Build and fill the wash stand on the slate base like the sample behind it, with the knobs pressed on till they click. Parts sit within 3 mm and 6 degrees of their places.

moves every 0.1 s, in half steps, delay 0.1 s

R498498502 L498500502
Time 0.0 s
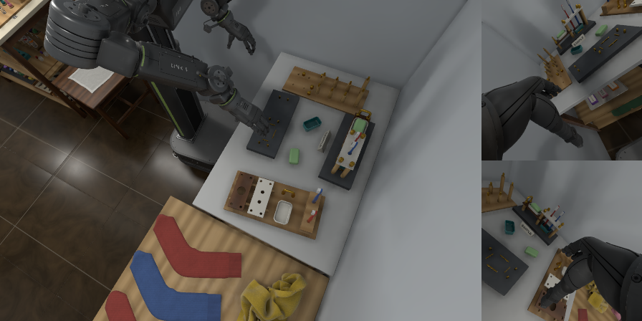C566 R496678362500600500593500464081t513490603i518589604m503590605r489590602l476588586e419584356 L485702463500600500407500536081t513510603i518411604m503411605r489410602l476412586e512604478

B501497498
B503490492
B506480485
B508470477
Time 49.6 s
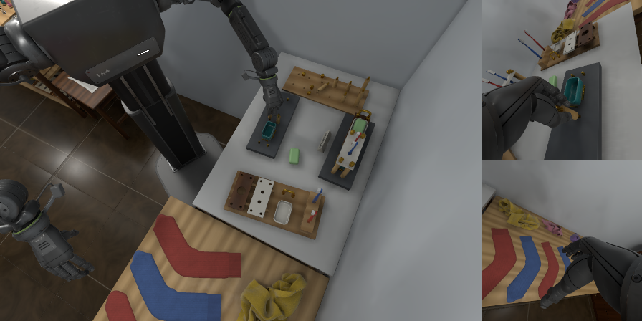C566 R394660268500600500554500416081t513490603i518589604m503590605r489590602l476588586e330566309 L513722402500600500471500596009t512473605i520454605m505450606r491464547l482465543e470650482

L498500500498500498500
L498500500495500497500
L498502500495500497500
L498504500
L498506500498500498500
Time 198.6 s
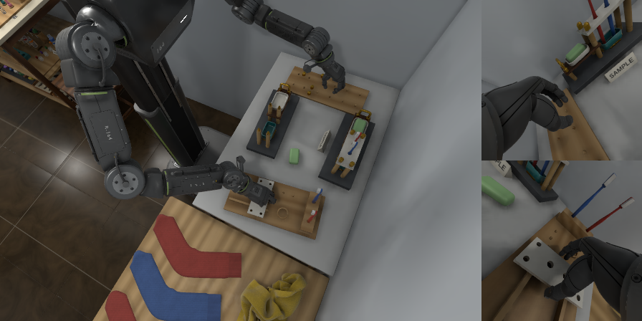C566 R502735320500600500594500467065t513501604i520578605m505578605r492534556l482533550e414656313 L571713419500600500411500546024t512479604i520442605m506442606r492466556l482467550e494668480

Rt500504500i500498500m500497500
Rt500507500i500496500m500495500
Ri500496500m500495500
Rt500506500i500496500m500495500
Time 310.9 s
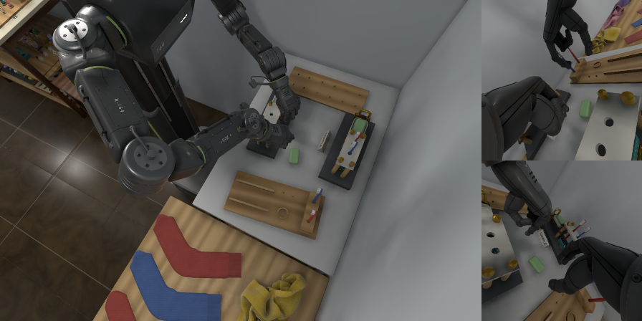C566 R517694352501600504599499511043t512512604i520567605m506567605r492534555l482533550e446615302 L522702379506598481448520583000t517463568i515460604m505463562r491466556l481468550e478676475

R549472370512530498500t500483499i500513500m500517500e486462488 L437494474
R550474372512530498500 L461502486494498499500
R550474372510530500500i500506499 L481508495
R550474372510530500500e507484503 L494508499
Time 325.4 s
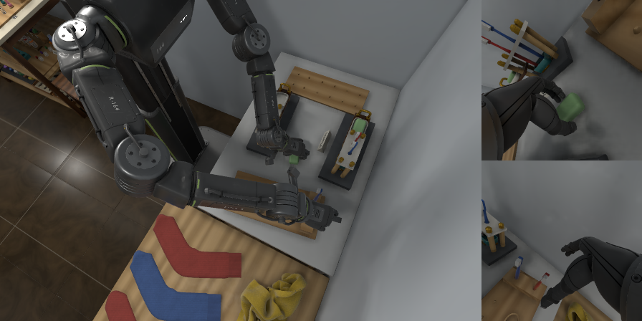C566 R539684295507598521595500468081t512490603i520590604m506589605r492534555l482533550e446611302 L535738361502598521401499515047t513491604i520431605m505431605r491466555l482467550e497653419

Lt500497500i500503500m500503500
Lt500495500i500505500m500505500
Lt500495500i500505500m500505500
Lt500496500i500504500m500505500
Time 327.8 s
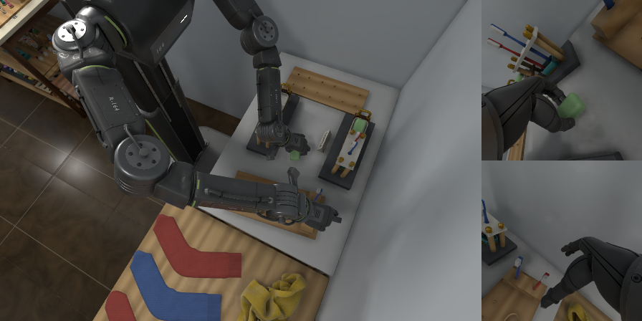C566 R540684295507598521595500468081t512490603i520590604m506589605r492534555l482533550e446611302 L536730363503598520401500516033t513484605i519439605m506439605r492466548l482465543e505652427

L539392591500510500500t500487497r500499499l500500499e604414600
L529394599500512500500e599388597
L514398607502514502500e585378595
L497404614502514502500e565382601
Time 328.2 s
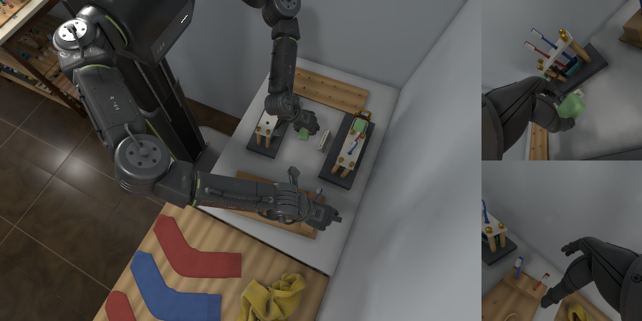C566 R540684295507598521595500468081t512490603i520590604m506589605r492534555l482533550e446611302 L543712377505598519402501522033t513484604i519439605m506439605r492465547l481465543e522640444

L479410617502516502500e547390602
L459424616502516502500e532398596
L437444612502516502500e518412574
L423476598502514502500e510432551
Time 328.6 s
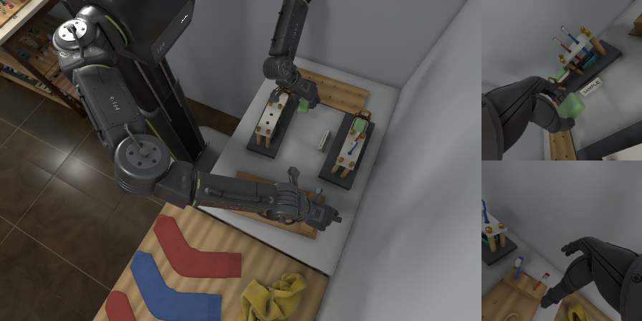C566 R540684295507598521595500468081t512490603i520590604m506589605r492534555l482533550e446611302 L541697395507598519405501531033t513484604i519439605m506439605r492465547l481465542e531621462

L418512582502512502500e505458515
L425546561502510502500e502490489
L438578543e498528474
L456588526502504502500e493550473
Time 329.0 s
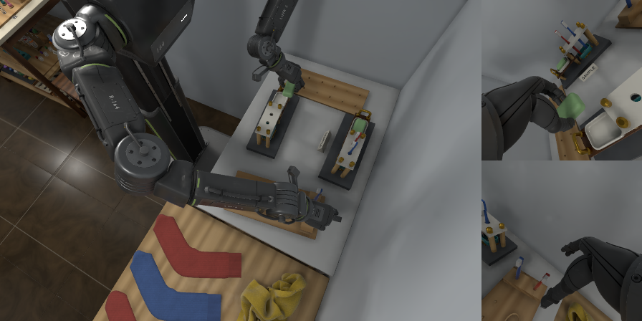C566 R540684296507598521595500468081t512490603i520590604m506589605r492534555l482533550e446611302 L529697410508598518407501538033t513484604i519439605m506439605r492465547l481465542e533613467

L474582514e492550479
L487560506500502500500
L492538503
L496518503
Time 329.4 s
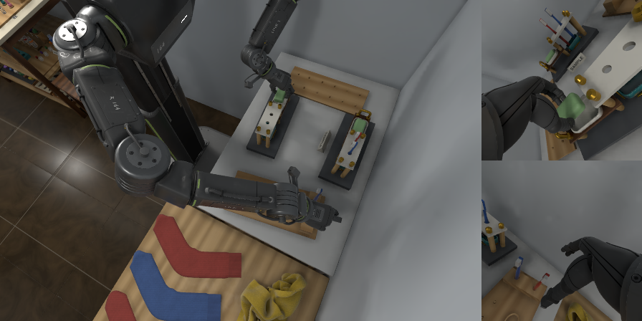C566 R540684295507598521595500468081t512490603i520590604m506589605r492534555l482533550e446611302 L523711413508598519408500540033t513484604i519439605m506439605r492465547l481465542e532621463

L498508502
hold
hold
hold
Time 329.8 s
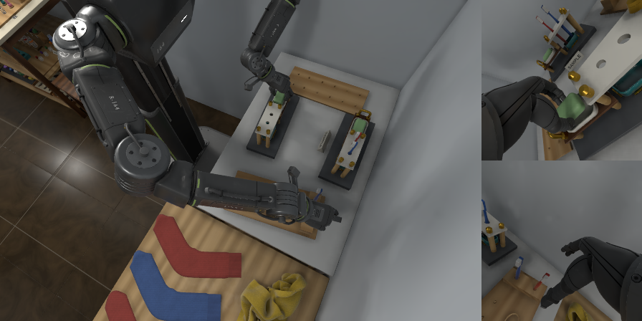C566 R540684296507598521595500468081t512490603i520590604m506589605r492534555l482533550e446611302 L523713413508598519408500540033t513484604i519439605m506439605r492465547l481465542e531623463

hold
L498500500502502500500
L498502500504504499500
L498504498
L496508501
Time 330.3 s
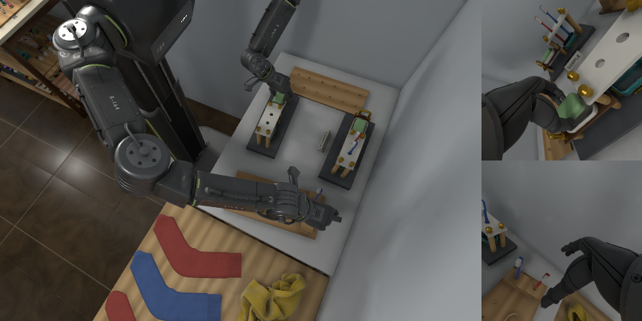C566 R540684296507598521595500468081t512490603i520590604m506589605r492534555l482533550e446611302 L523714413509598520409500541033t513484604i519439605m506439605r492465547l481465542e531623463

L496510501
L498510502
L498510502
L498510502
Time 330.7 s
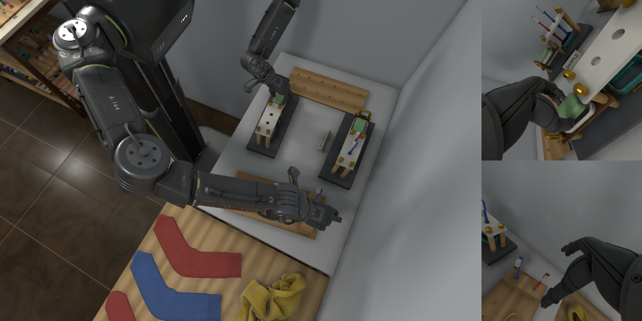C566 R540684296507598521595500468081t512490603i520590604m506589605r492534555l482533550e446611302 L523715413509597521409499541033t513484604i519439605m506439605r492465547l481465542e531624462

L498512502
L498510500
hold
L498498502
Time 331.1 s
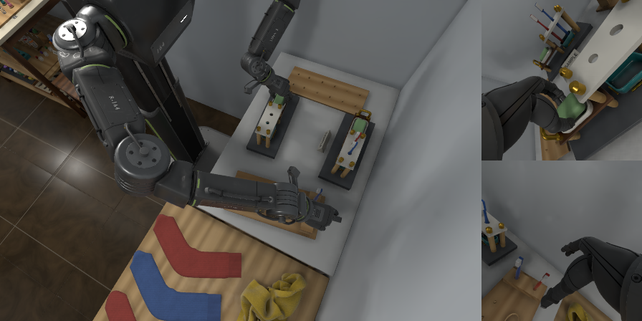C566 R540684296507598521595500468081t512490603i520590604m506589605r492534555l482533550e446611302 L523717413509597520409500541033t513484604i519439605m506439605r492465547l481465542e530625462

hold
hold
hold
hold
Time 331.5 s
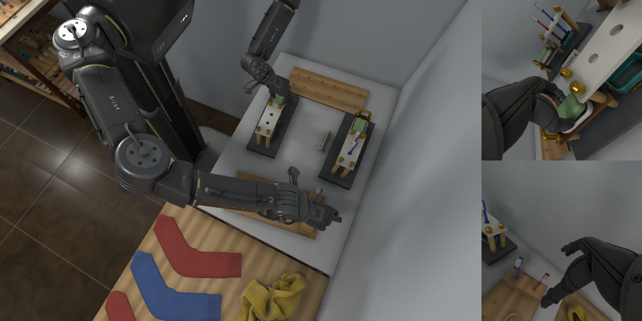C566 R540684296507598521595500468081t512490603i520590604m506589605r492534555l482533550e446611302 L523717413509597520409500542033t513484604i519439605m506439605r492465547l481465542e530625462

hold
L498492500
L498486500
L498480502
L498480502
L500484502
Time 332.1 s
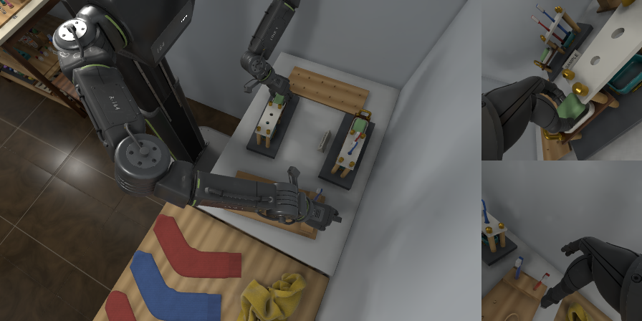C566 R540684295507598521595500468081t512490603i520590604m506589605r492534555l482533550e446611302 L523715413509597521409500542033t513484604i519439605m506439605r492465547l481465542e531624462

L500490500500502500500
hold
hold
L498498502
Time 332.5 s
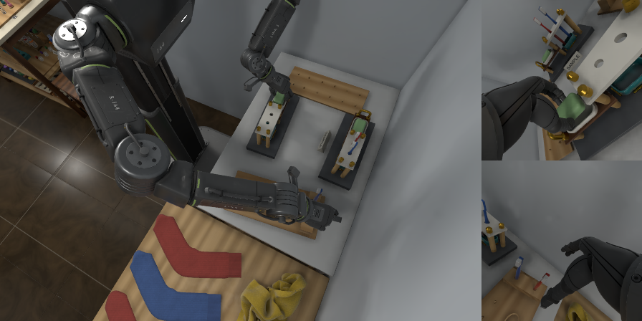C566 R540684296507598521595500468081t512490603i520590604m506589605r492534555l482533550e446611302 L523713413509597520409499542033t513484604i519439605m506439605r492465547l481465542e531623463

Lt499488498i501506499m499507498r500499500
hold
hold
hold
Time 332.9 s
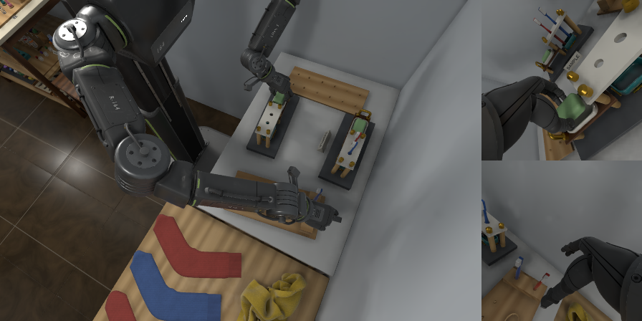C566 R540684296507598521595500468081t512490603i520590604m506589605r492534555l482533550e446611302 L523713413509597520409499542033t512484604i521439605m505439605r492464547l481465542e531623463

L498498502500498498500
L496500503t502487498i499505499
L496504503500498498500
L498508502
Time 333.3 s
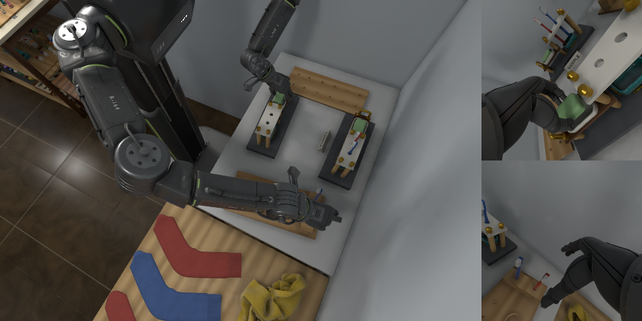C566 R540684296507598521595500468081t512490603i520590604m506589605r492534555l482533550e446611302 L523713413509597521409500542033t512484604i520439605m505439605r492464547l481465542e531623463

L498510500
L498512500
L498512500
L498512502
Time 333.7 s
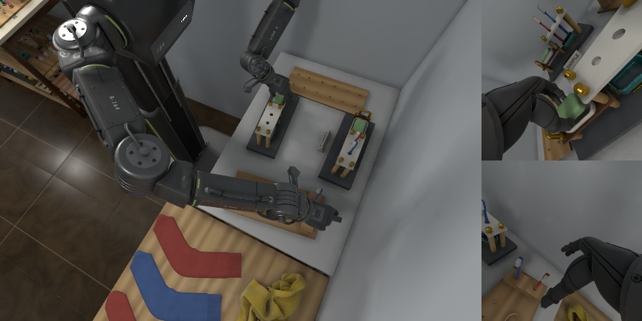C566 R540684296507598521595500468081t512490603i520590604m506589605r492534555l482533550e446611302 L523715413510597521409500541033t513484604i520439605m505439605r492464547l481465542e531625462

L498512502
L498510502
hold
hold
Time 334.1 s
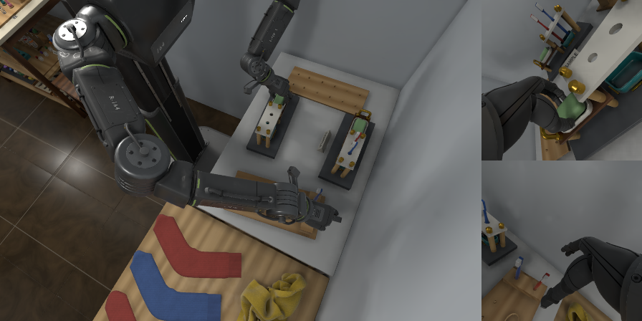C566 R540684296507598521595500468081t512490603i520590604m506589605r492534555l482533550e446611302 L523717413510597520409500541033t513484605i520439605m505440605r492464547l481465542e530626462

hold
L500494502
L498486502e504488497
L498480500e506482497
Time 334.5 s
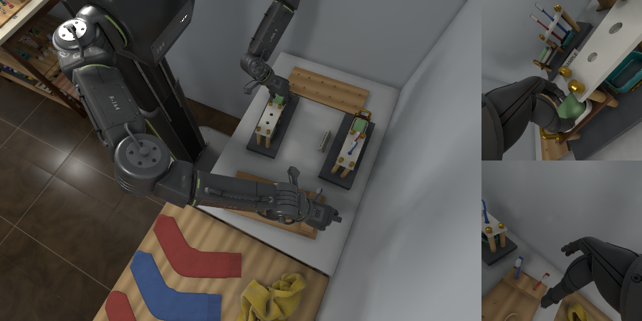C566 R540684295507598521595500468081t512490603i520590604m506589605r492534555l482533550e446611302 L523717413510597520409500541033t513484605i520439605m505440605r492464547l481465542e530626462

L498480500
L498484500
hold
L500494502
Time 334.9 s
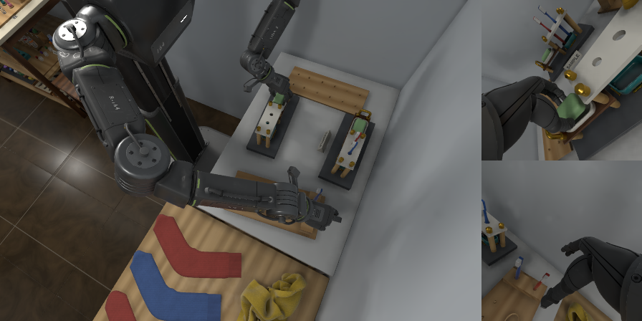C566 R540684296507598521595500468081t512490603i520590604m506589605r492534555l482533550e446611302 L523714413510597520409500541033t513484605i520439605m505440605r492464547l481465542e531624462

hold
hold
L498498500498500498500
hold
hold
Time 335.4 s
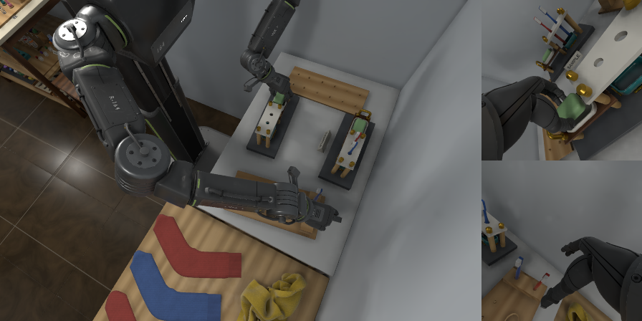C566 R540684296507598521595500468081t512490603i520590604m506589605r492534555l482533550e446611302 L523714413510597520409501541033t513484605i520439605m505440605r492464547l481465542e531624462

L498498502500500500500
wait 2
L498496500
L498496500502498500500
L498500500
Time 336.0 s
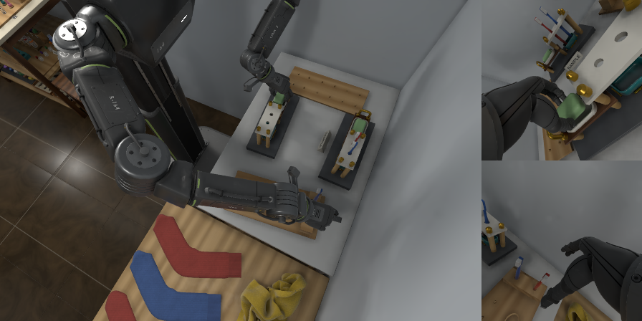C566 R540684296507598521595500468081t512490603i520590604m506589605r492534555l482533550e446611302 L523714413510597520409501541033t513484605i520439605m505440605r492464547l481465542e531623462

L498506500
L498510500
L498512500
L498512502
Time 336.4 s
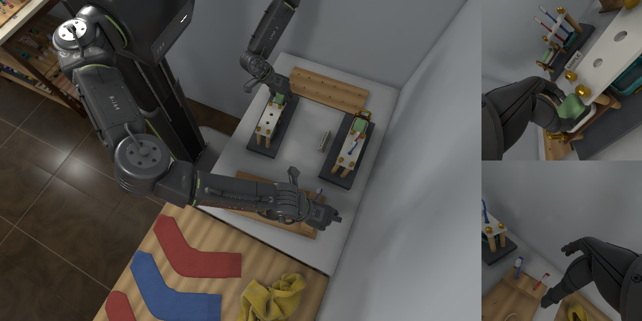C566 R540684295507598521595500468081t512490603i520590604m506589605r492534555l482533550e446611302 L523714413510597521409501540033t513484605i520439605m505440605r492464547l481465542e531624462

L498512502
L498512502
L498510502
hold
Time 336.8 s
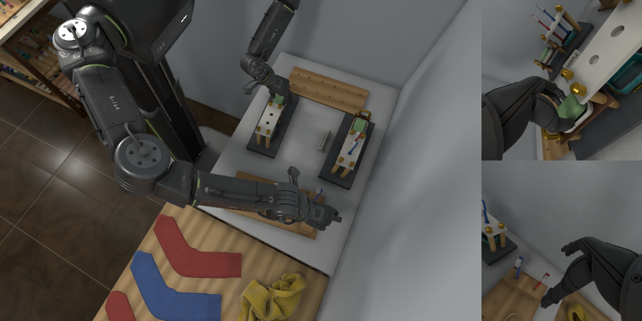C566 R540684296507598521595500468081t512490603i520590604m506589605r492534555l482533550e446611302 L523717413510597521409501540033t513484605i520439605m505440605r492464547l481465542e530626461

hold
hold
hold
Ri498500500m499495500
Ri496500500m498472495 Li499506499
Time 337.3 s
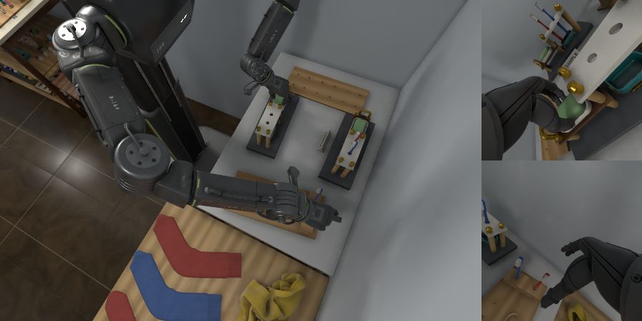C566 R540684296507598521595500468081t512490603i520590604m506589605r492534555l482533550e446611302 L523717413510597521409501541033t513485605i520439605m505440605r492464547l481465542e530626461

Ri494499500m499453477
Ri495499500m500458464
Rm503478468
hold
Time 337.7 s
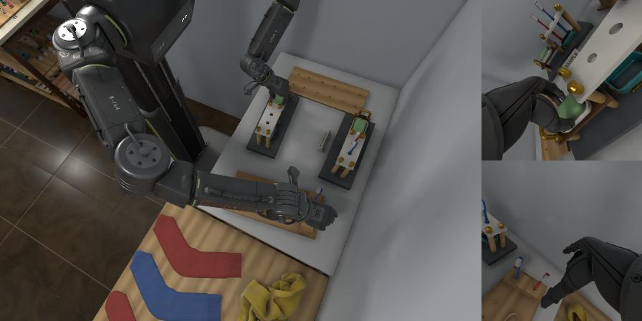C566 R540684296507598521595500468062t512490603i514589604m505540576r492534555l482533550e446611302 L523718413510597521409501540033t513485605i520439605m505440605r492464547l481465542e530626461

Ri499500500m500498494
Rm500499495
Lt501490499i499504499m500505499
R499496504496500501500 Lt500497500i500501500m500502500
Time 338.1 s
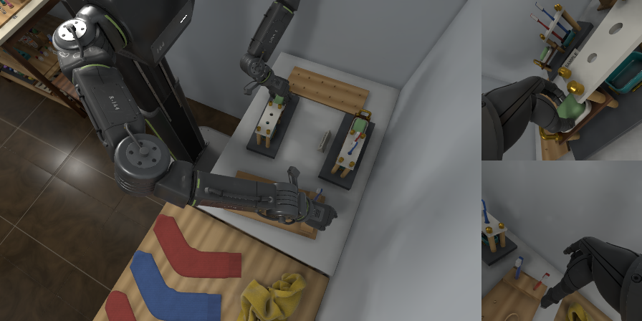C566 R540684296507598521595500468061t512490603i513589604m505536564r492534555l482533550e446611302 L523718413510597521409501540033t513485605i520439605m505440605r492464547l481465542e530626461

R499494504494500501500 Lt500501500i500499500m500499500
R499498508487500504500 Li500498500m500498500
R500506510481500507500 L500498500t500501500i500497500m500498500
R500514514475500508500 L500490500t500502500i500496500m500497500
